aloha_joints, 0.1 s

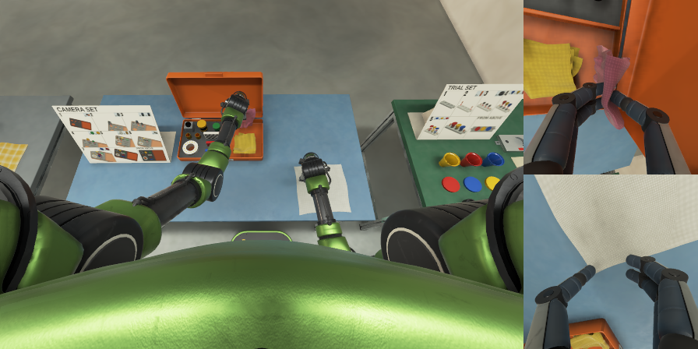R joints -7 -15 103 -18 -48 -152, 442 -204 72, 5 0 -100, -97 24 -5, 43, tips 0 -31 146, 12 30 146, -12 29 147. L joints -13 27 58 -22 -33 -152, 736 97 134, 26 -1 -97, 97 3 26, 0, tips 0 7 142, 12 -9 145, -12 -9 145. Torso joints 823. Base. Head 0 69. Camera 90 0 953, 36 0 -93, 0 -100 0
[-0.232, 0.472, 1.015, -0.386, -0.576, -2.647, 0.00, 0.000, 0.007, 0.142, 0.012, -0.009, 0.145, -0.012, -0.009, 0.145, -0.122, -0.256, 1.789, -0.319, -0.840, -2.648, 0.34, 0.000, -0.031, 0.146, 0.012, 0.030, 0.146, -0.012, 0.029, 0.147, 0.823, 0.000, 0.000, 0.000, 0.000, 1.199]

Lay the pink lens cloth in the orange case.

[-0.235, 0.464, 0.998, -0.408, -0.551, -2.621, 0.00, 0.000, 0.000, 0.139, 0.012, -0.003, 0.143, -0.012, -0.003, 0.143, -0.122, -0.256, 1.789, -0.319, -0.840, -2.648, 0.34, 0.000, -0.031, 0.146, 0.012, 0.030, 0.146, -0.012, 0.029, 0.147, 0.823, 0.000, 0.000, 0.000, 0.000, 1.197]
